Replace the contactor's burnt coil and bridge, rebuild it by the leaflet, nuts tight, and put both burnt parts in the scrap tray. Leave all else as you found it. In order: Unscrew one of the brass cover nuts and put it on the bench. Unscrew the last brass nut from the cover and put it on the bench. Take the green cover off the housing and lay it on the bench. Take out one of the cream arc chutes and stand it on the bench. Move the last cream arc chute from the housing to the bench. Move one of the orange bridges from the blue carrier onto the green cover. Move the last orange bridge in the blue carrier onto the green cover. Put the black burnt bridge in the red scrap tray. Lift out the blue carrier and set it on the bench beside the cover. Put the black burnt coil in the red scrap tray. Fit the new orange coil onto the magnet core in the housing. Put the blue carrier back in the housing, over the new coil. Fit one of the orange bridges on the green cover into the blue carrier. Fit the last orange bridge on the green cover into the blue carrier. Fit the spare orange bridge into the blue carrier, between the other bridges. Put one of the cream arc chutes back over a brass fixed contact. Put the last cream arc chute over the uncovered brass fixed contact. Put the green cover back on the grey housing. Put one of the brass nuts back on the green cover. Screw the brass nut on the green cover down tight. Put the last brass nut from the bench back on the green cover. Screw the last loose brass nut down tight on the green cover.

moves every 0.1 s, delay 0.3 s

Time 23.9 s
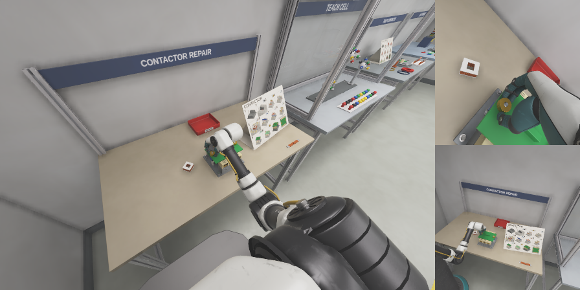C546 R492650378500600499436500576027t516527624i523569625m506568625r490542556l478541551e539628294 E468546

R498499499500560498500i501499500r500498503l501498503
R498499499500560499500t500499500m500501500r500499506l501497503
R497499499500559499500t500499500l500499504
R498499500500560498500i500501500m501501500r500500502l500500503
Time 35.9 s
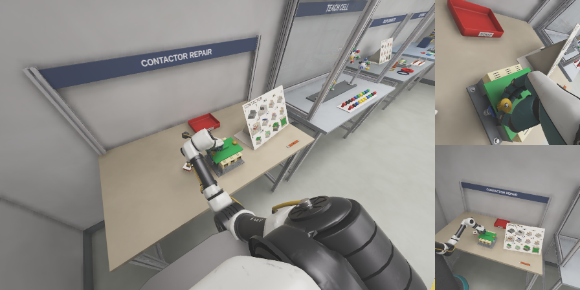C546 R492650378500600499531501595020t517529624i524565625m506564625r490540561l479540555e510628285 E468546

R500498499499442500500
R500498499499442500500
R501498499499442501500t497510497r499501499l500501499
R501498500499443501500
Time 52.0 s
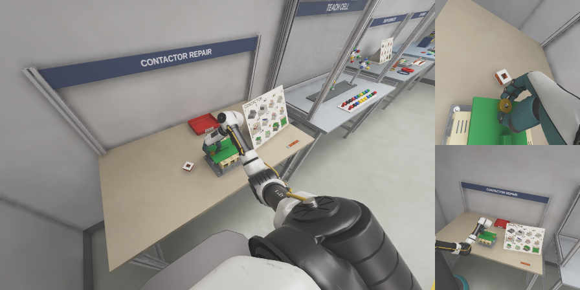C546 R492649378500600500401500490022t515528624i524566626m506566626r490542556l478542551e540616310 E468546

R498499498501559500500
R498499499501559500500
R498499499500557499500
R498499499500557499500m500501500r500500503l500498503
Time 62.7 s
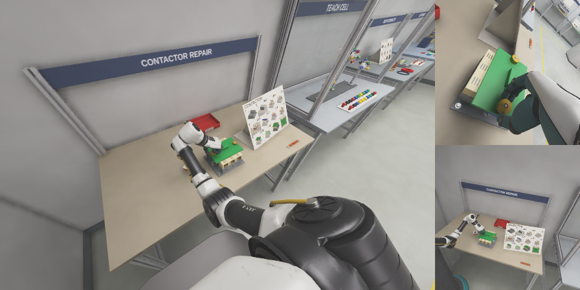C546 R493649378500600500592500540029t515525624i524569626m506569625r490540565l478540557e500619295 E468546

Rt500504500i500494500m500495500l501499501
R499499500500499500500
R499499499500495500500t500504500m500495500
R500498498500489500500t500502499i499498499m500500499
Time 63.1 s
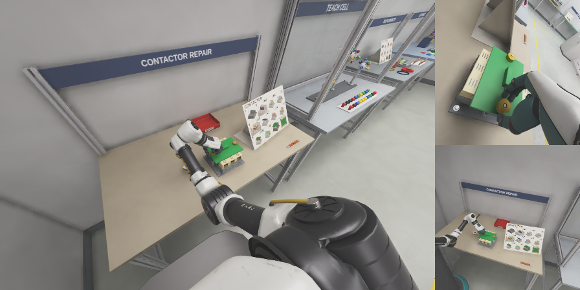C546 R492648378500600500593500537029t515525624i524569626m506569625r490540566l478540559e500618296 E468546

R500498498500478500500t501508498i499496498m500497498r500500498l500500498
R500499498500463500500t501514497i499493498m500495498r500500497
R500499498500450500500t501515496i499492498m500494498l501500497
R501498497500444500500r500500497
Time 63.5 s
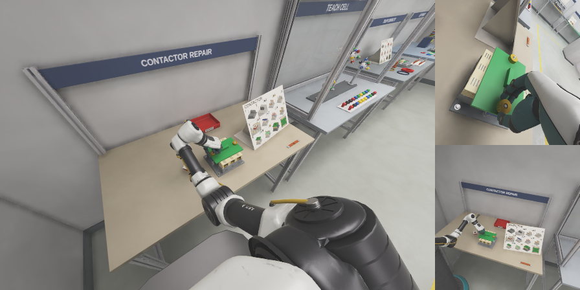C546 R493648378500600500590500543023t515527624i524565626m506565625r490540566l479539560e500619295 E468546

R501498498500443500500i498491498m499493498r500500497l501501497
R501498498501443500500r500500497
R501498498501442501500t499513496r500500497l500500498
R501498498500442501500i499490497m500494498r500500497l500500498
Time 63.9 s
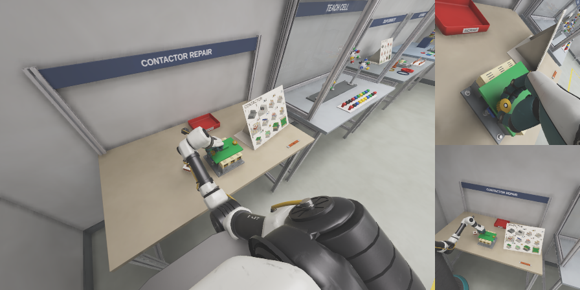C546 R493649378500600499549501587020t516529624i524565625m507564625r490540563l479539557e508627286 E468546

R501498499500443500500
R500499499500442500500
R500499498499442500500t499513496r499501498l500501499
R501498499499442500500
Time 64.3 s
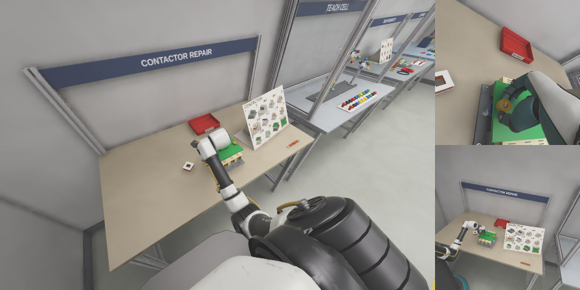C546 R493648378500600500472500596020t517530624i524565626m506564625r491540559l479540554e527631286 E468546

R501498499498444501500
R501498499498443501500r500502499l500501499
R501496499499451501500
R501492499499471501500
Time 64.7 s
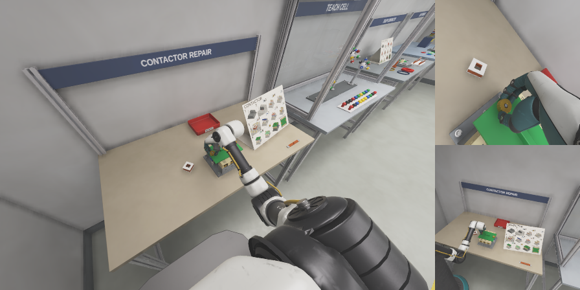C546 R492649378501600501412501547020t514529624i524564625m506564625r490540557l479541552e543625299 E468546

R501488499
R501484498
R501484498
R500489499
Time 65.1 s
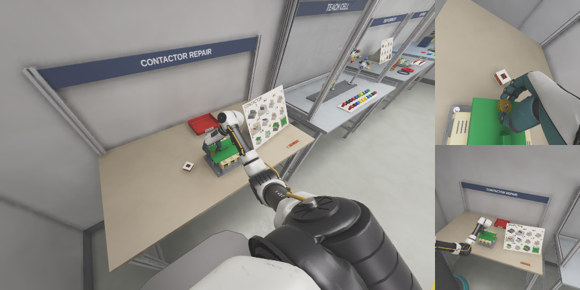C546 R493648377500600500401500485020t514529624i524563625m506564625r490542556l478542551e540616310 E468546

hold
hold
hold
R499492496501501500500t503514496r500501499
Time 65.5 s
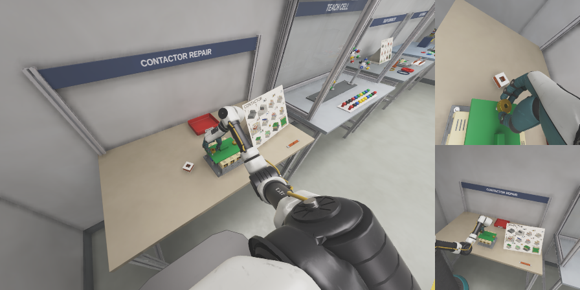C546 R493643378500600500401500484020t514529624i524563625m506564625r490542556l478542551e540615312 E468546

R499487492501503500500
R499489485500508499500
R499495479500514500500
R498498474500518500500
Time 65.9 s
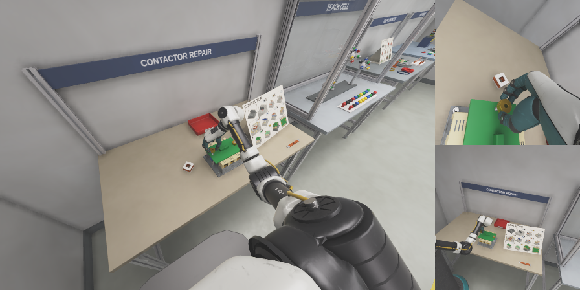C546 R493642377500600500401500485020t514529624i524563625m506564625r490542556l478542551e540615312 E468546

R498498472500519500500
R496498471500519500500
R496499471500519500500
R496499471500519500500
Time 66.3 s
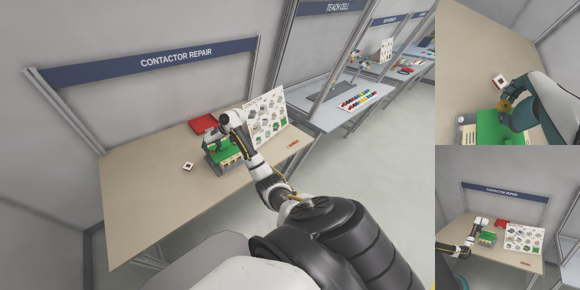C546 R492640370500600500400500501020t515529624i524563625m506564625r490543556l478542551e546619305 E469546

R497499472500519500500
R497500473500519500500
R497502475500519500500
R497506478500518500500
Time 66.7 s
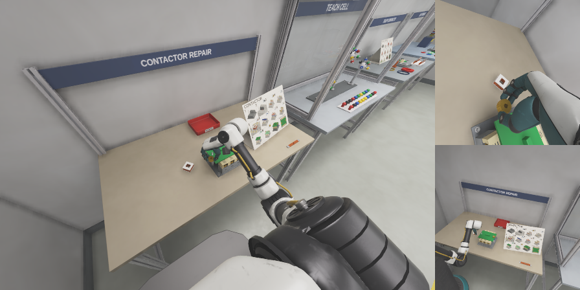C546 R491640360500600500404500528020t515529624i524563625m506564625r490543556l478542551e550626294 E468546

R498512482500515499500
R498522486500509499500
R498531490
R499538494
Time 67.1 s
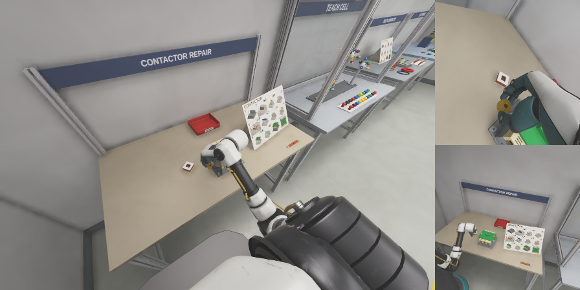C546 R490641350499600500415499552020t515529624i524563625m506564625r490543556l478542551e544633279 E468546

R500540498
R500540499
R499538499
R498532499
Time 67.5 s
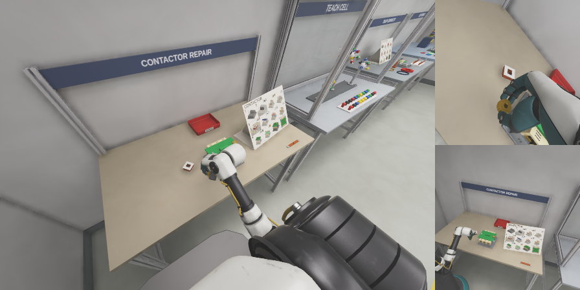C546 R490653346500600500419500559020t515529624i524563625m506564625r490543556l478542551e540636268 E468546

R499525499
R499517500
R499512500
R499506500
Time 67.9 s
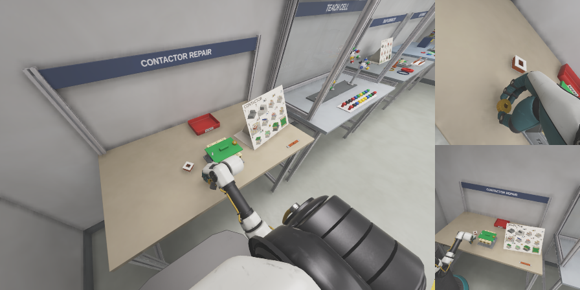C546 R490669346500600500419500559020t515529624i524563625m506564625r490543556l478542551e541637262 E468546

hold
hold
hold
hold
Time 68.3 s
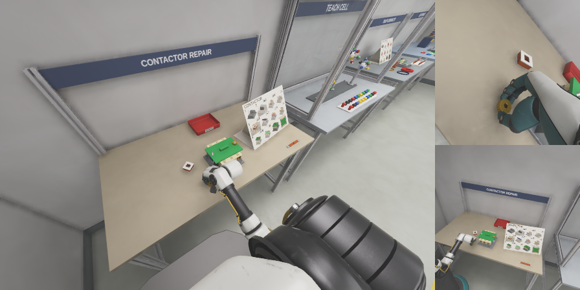C546 R490675346500600500419500559020t515529624i524563625m506564625r490543556l478542551e541637261 E468546

hold
hold
R499498500
hold
Rt501514496
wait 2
R499499500t500507499i499496499m500497499
Rt501500500i500500501m500499500
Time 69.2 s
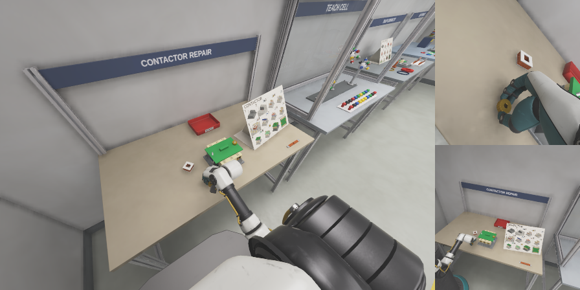C546 R490675346500600500419500559020t515529624i524563625m506564625r490543556l478542551e541637261 E468546

Rt500498500i500502500m500502500
Rt500496500i500504500m500504500
Rt500494500i500508499m500508500r500499502l500499501
Rr500498506l501497503
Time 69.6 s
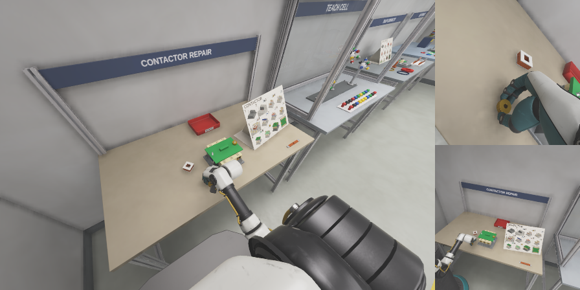C546 R490675346500600500419500559022t515527624i524564626m506564625r490543556l478542551e541637262 E468546

Rt500497500r500499504l501498505
Ri499501500r500497504l500499503
Rr500499505l500500502
Rl500501503
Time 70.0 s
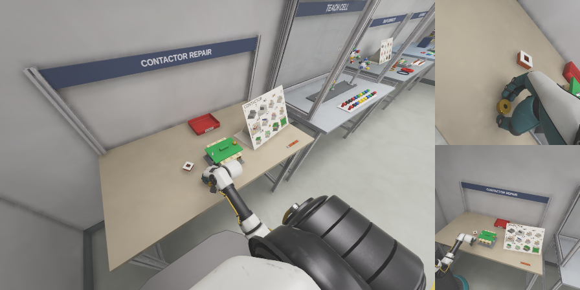C546 R490675346500600500419500559035t515522624i524572625m506572625r490541559l479539553e541637262 E468546

R499495499r500501503
R499489499r500500502l500500502
R499482499l500500501
R499477500l500500501
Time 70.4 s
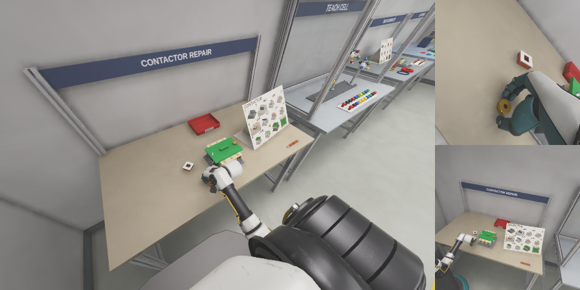C546 R490675346500600500419500558036t515521624i523572625m506573625r490540565l478540557e541637262 E468546

R499479500
Rl501499501
hold
hold
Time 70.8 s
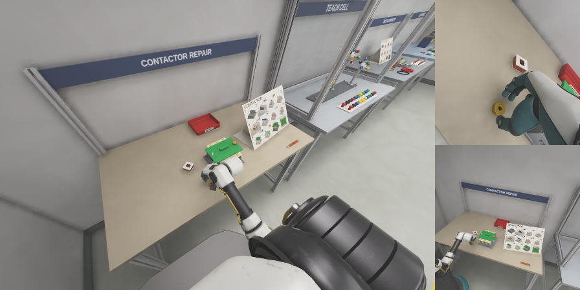C546 R490668346500600500419500559036t515521624i523572625m506573625r490540566l478540559e541637262 E468546

hold
R499486499
R499473499
R499460500
R500456500
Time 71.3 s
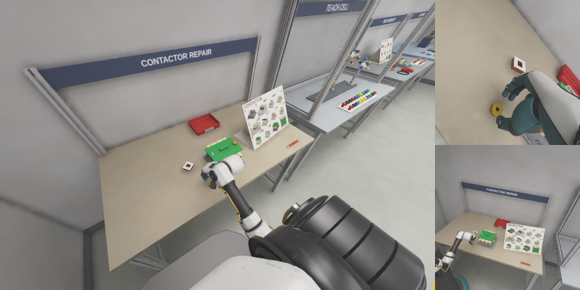C546 R490666346500600500419500559036t515521624i523572625m506573625r490540566l479539560e541636263 E468546

R502454504
R505459508500501500500
R506471511500507500500
R507483512499513500500
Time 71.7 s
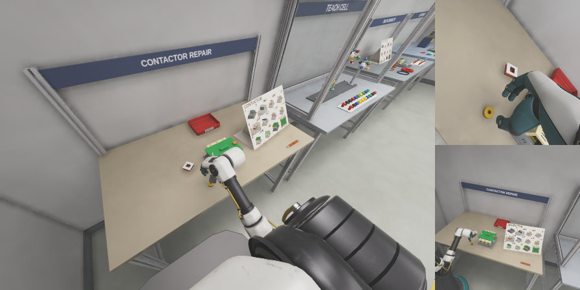C546 R490653346500600501419500559036t515521624i523572625m506573625r490540566l479539560e540636268 E468546

R507492513499517500500
R508495514500519500500
R510497516500520500500
R512498518500520499500
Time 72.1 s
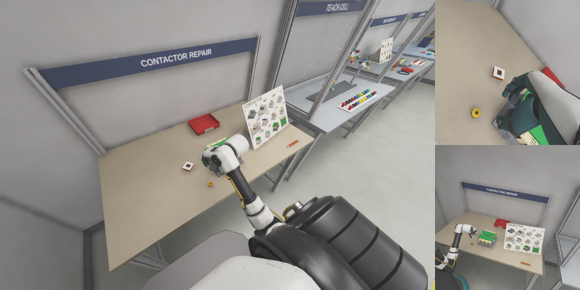C546 R492641350500600500424500566036t515521624i523572625m506573625r490540566l479539560e542634276 E468546

R513498520500520499500
R513498520501520500500
R513498520501520500500
R512498520501521499500
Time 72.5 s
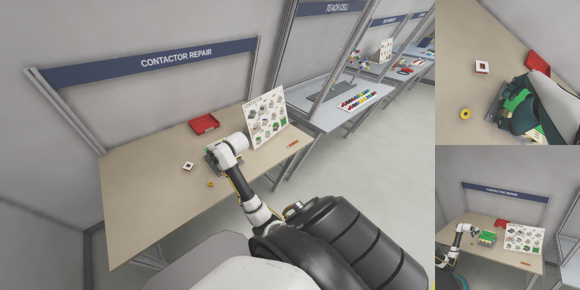C546 R497640357500600500445500583036t515521624i523572625m506573625r490540566l479539560e541634278 E469546

R512498521500521499500
R512499520500520500500
R513498520500520500500
R513498520501520499500
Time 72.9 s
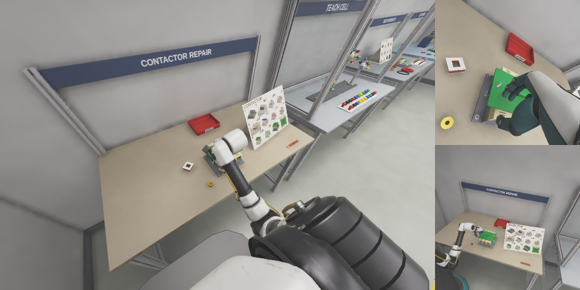C546 R502640365500600500471500596036t515521624i523572625m506573625r490540566l479539560e539633281 E468546

R513498520501520499500
R512499520500520500500
R513498520500520500500
R513498520500520499500
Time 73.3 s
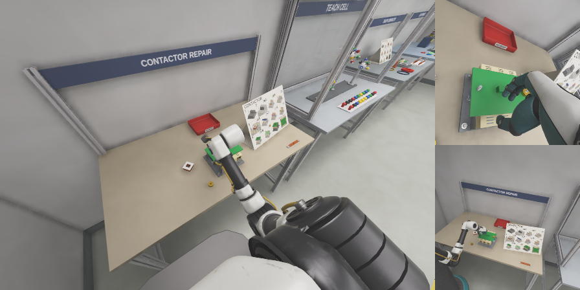C546 R508639373500600500498500600036t515521624i523572625m506573625r490540566l479539560e537631286 E468546

R513498519501520499500
R513498519501520500500
R513498519500520500500
R513497520500520500500
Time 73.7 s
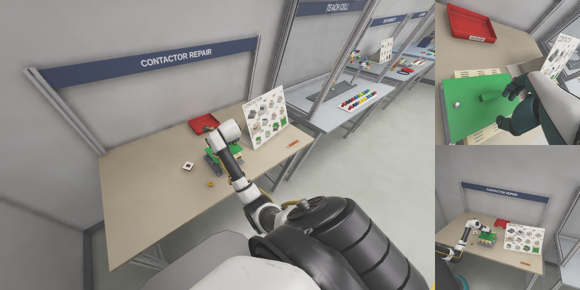C546 R513639382500600500526501597036t515521624i523572625m506573625r490540566l479539560e534629293 E468546

R513498520500520499500
R513498519500520499500
R511498516500518499500
R509497513501514500500
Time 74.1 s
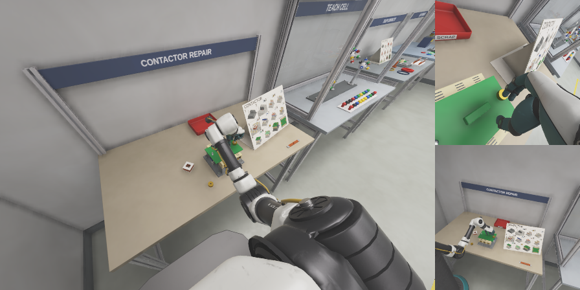C546 R519639390499600500552501586036t515521624i523572625m506573625r490540566l479539560e531624300 E468546

R506497508501508500500
hold
hold
R499498498
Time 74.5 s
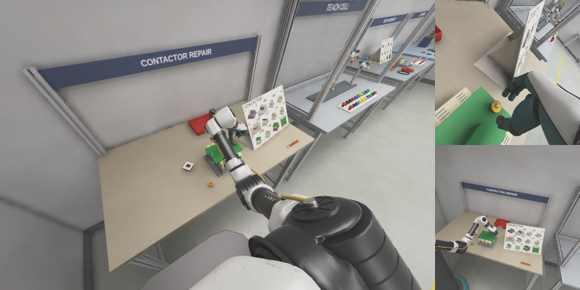C546 R524639397500600499571500570036t515521624i523572625m506573625r490540566l479539560e528619307 E468546

hold
hold
hold
R500498498
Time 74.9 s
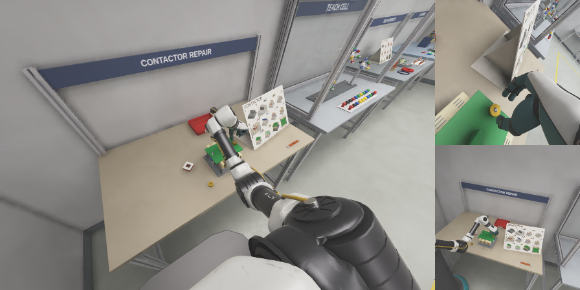C546 R524639398500600500573500568036t515521624i523572625m506573625r490540566l479539560e528618308 E468546

hold
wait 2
R499501498500508500500
R499504498500515500500
R498505499500519500500
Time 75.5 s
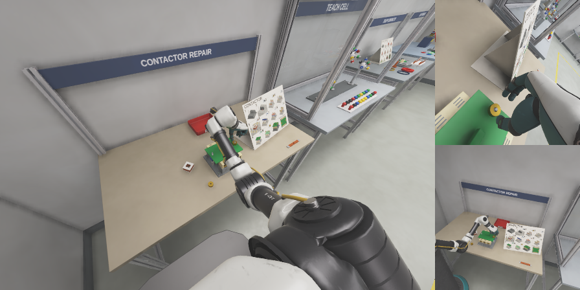C546 R524639398500600500573500568036t515521624i523572625m506573625r490540566l479539560e528618308 E468546

R499505499500519500500
R499505498500519500500
R500506498500518499500
R499505498500518499500
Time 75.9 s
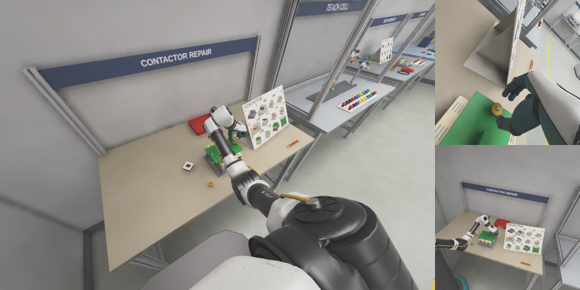C546 R524641398500600500585500553036t515521624i523572625m506573625r490540566l479539560e524617310 E468546

R499505499500518500500
R499506498500515500500
R500507498500511500500
R500509498500506500500
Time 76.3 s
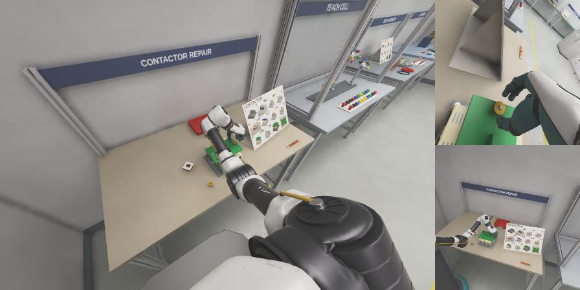C546 R524644398500600500596500529036t515521624i523572625m506573625r490540566l479539560e519613313 E468546

R500509499
R500507499
hold
hold
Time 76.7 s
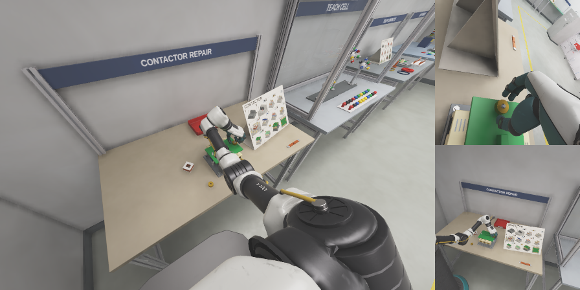C546 R524648398500600500599500516036t515521624i523572625m506573625r490540566l479539560e517609315 E468546

hold
Rt500511500i500489500m500489500
R500498498500499500500t501509499i500496500m500496499r500501499l500500499
R500498498500497500500t502518495i499492498m500491497r500500497l500500498
R500498498500495500500t502520493i499491497m500491496l501500497
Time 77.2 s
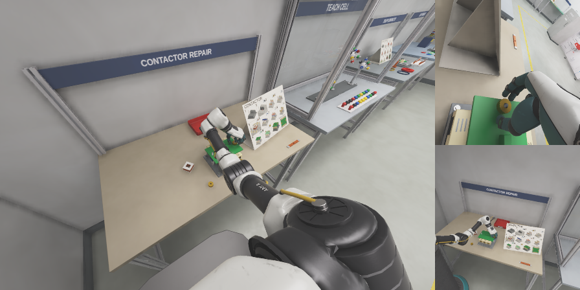C546 R524650398500600500599500516036t515521624i523572625m506572625r490540566l479539560e517610315 E468546

R500497499501491500500i499490497r500500497
R500497499501485500500t501519494i499489497r500500497l501500497
R500497499501469500500t501520494i498489497m500492497r500500497
R501498498500454500500t501521493i498489497m500491497r500500497l500500498
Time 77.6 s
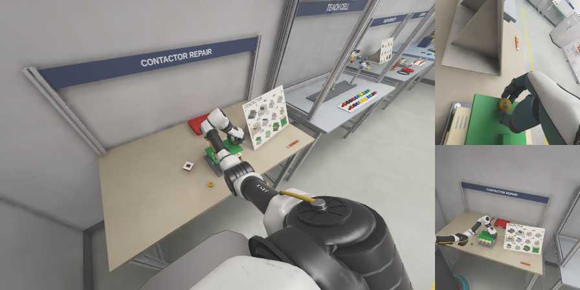C546 R524650398500600499598500521020t515530623i524566625m506565624r491540564l479539557e518611314 E468546

R501498498500445500500r499500497l500500498
R501498498500443500500l500501498
R500498498500443500500
R500498498500442500500r500501498l500501499
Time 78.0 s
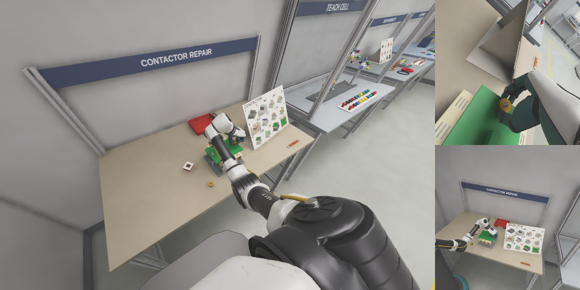C546 R524650398500600500577500564019t516530623i523565625m506564624r491540560l479539554e525619307 E468546

R500498499500442501500
R500498498500443501500
R500498498500445501500t500521493r500501499l500501499
R500498498500448501500
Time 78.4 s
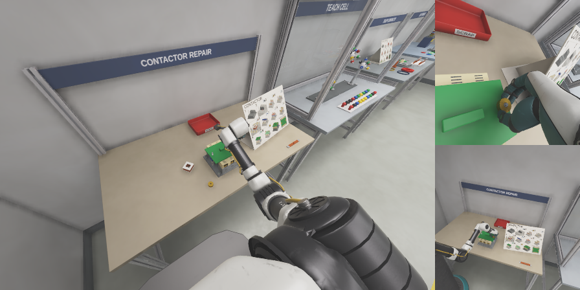C546 R524650398501600499509500600019t516530623i523566625m506564624r490540558l479540552e544623300 E468546

R500498499500451501500
R500498499499451501500i499488496m500490496r500502499l500501499
R500498499499452501500
R500498499499452501500
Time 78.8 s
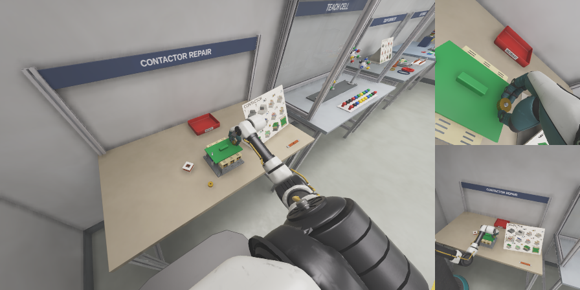C546 R524650398501600500439501579019t516531623i523566625m506565624r490541557l478541551e561616303 E468546

R500498498499454501500
R499497498499468501500
R499497497
R499497497500497500500
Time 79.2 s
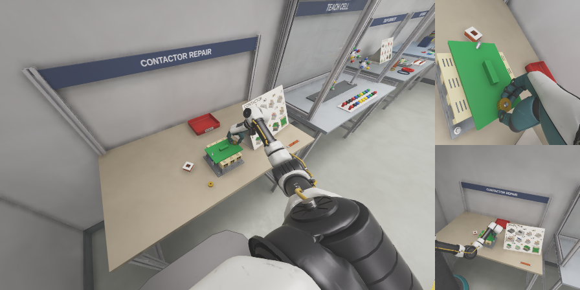C546 R525650398501600500403501525019t516531624i524566625m506565624r490543556l478542551e559607314 E468546

hold
hold
R499497497500501500500t500511497i499494499m500494498
R500497497500505500500t500501500i500499500m500499500
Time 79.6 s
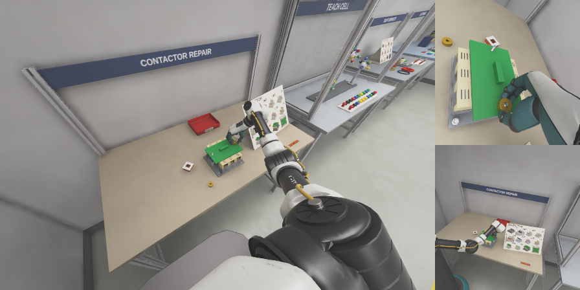C546 R524650398500600500400500505019t515531624i524565625m506565624r490543556l478542551e553602320 E468546

R500497498500521500500t500498500i500502500m500502500
R500498497500537500500t500498500i500503500m500503500
R500498497500546500500
R499498497500548500500
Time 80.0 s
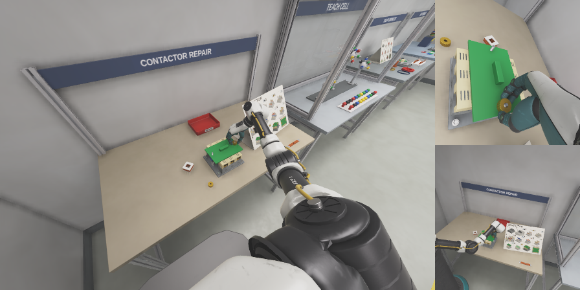C546 R524650398500600500400500510021t515529624i525566625m506566625r490543556l478542551e553603320 E468546

R498498498500549501500
R498499499501550501500
R498499499501551500500m500498499
R498499499500554499500t500498500
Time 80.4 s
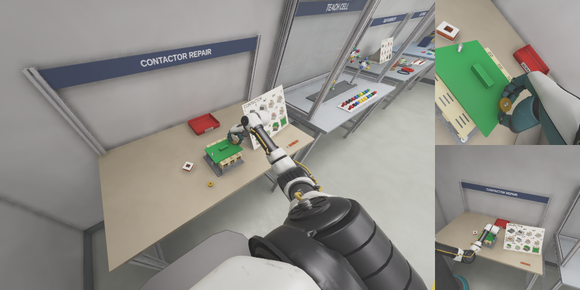C546 R524649398501600499425501566026t515528624i525569625m506569625r490543556l478542551e563611309 E468546

R498498499500558499500i500499500r500499502l500499501
R498498499500560500500
R498499499500560499500m500501501r500498503l500499501
R498499499499561499500r500500502l500500501
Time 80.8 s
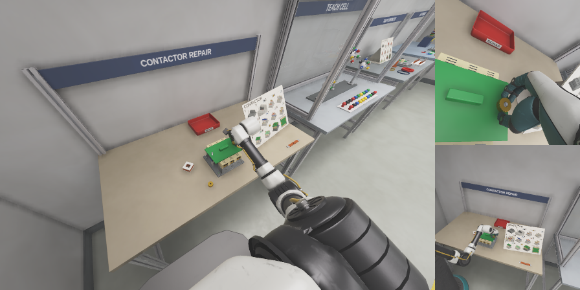C546 R524649398500600500487500599026t515527624i525569625m506568624r490543556l478542551e556620301 E468546

R498499500499561499500t500499500r500499504l500500501
R498499500499560499500i499501500r500499504l501499505
R499499499499558499500r500499504l501499503
R499497498499543499500m500501500r499501503
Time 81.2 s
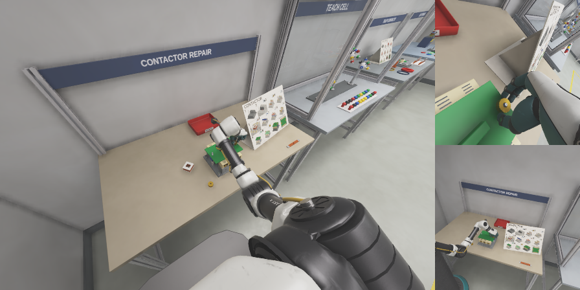C546 R524649398499600500565501576027t515526624i525568625m506568625r491541559l478541552e534623303 E468546

R499497498500522499500r500500502l500500502
Rr500500502l500500503
R500498497500501500500l500500502
Rr500500501l500500502
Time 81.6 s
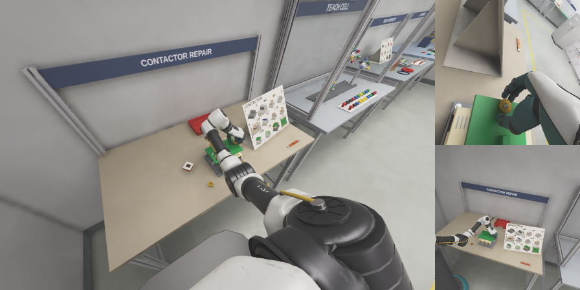C546 R524650398500600500598500518029t514525624i524569625m506569625r490541564l478540555e518611314 E468546

hold
Rt501504500i500496500m500495500l501499502
R499498499500499500500l501499501
R500498499500496500500i500496500m500495500
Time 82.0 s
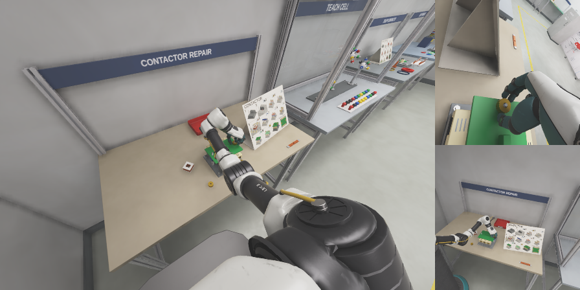C546 R524650398500600500599500516029t514525624i524569625m506569625r490540566l478540559e517610315 E468546

R500498499500490500500t500499500i500499500m500500499
R500498498500481500500t500506498i500497499m500497498r500500499l500500499
R500498498500466500500t501513496i499494498m500495497r500500497l500500497
R500498498500452500500t501516496i499492498m500493498l501500497
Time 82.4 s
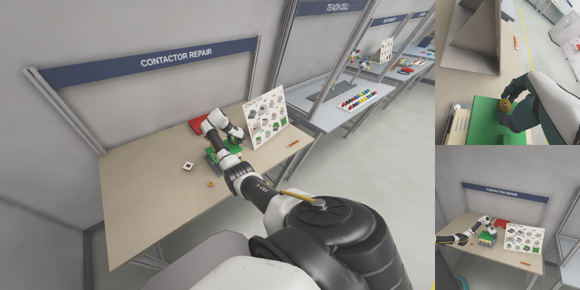C546 R524650398500600500598500519023t515527624i524566625m506565626r490540566l479539560e517610315 E468546

R500498498500444500500r500500497
R500498498501442500500i499492498r500500497l501501497
R500498498501443500500
R500498499500443500500m500493498r500500497l500500498
